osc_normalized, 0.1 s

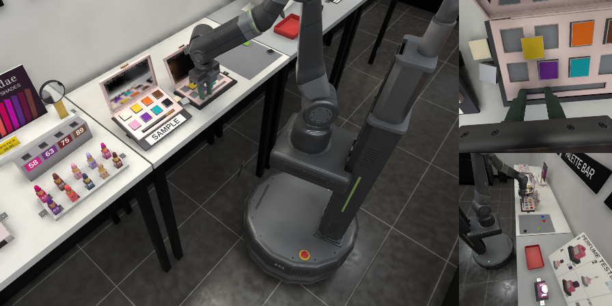R 458 85 886, 0 0 -100, -24 -97 0, 29. Camera -49 921 1708, 28 -58 -77, -89 -45 1

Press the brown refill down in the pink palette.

[0.000, 0.000, 0.000, 0.000, 0.000, 0.000, 0.47]
